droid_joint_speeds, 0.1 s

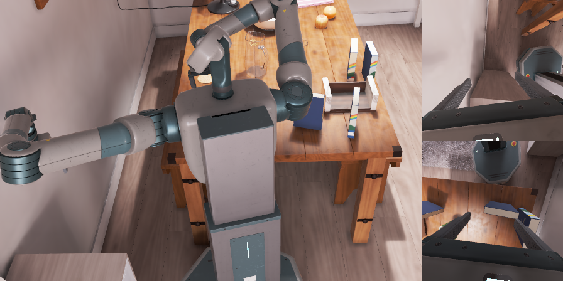R joints 113 16 -104 118 -73 79 -67, 482 -26 998, -3 -9 -100, 27 96 -10, 128. L joints 61 131 -73 122 104 -73 -7, 215 649 992, 1 -1 -100, 1 -100 1, 128. Torso joints 677. Base. Camera -1079 178 2169, 74 -8 -67, -19 -98 -9

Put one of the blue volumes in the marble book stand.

[-0.12, -0.05, -0.08, -0.03, -0.15, -0.07, 0.04, 0.00, 0.00, 0.00, 0.00, 0.01, -0.01, 0.01, 0.01, 0.00, 0.003, 0.000, 0.000, 0.00]
